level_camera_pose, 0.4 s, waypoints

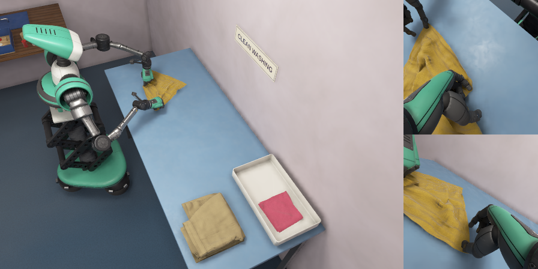R -259 1497 1471, 13 93 35, 78 -31 54, 20, tips 15 22 124, 15 71 125, 6 43 74, -10 40 66, -22 39 59. L -392 1490 1720, -31 83 46, -24 -54 81, 32, tips 15 -14 124, 15 -78 124, 6 -43 75, -10 -40 66, -21 -39 60. Base. Camera 2320, 2 77 63, 100 -2 0
R435874618513593535578469554020t500500500i500500500m500500500r500500500l500500500 L402873680469583546476446581032t500500500i500500500m500500500r500500500l500500500 B500500500

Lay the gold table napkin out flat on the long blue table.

R435875618513593535578469554022t499498500i500500501m500500499l500500499 L397873678466583544471446579033i499495501l500501500
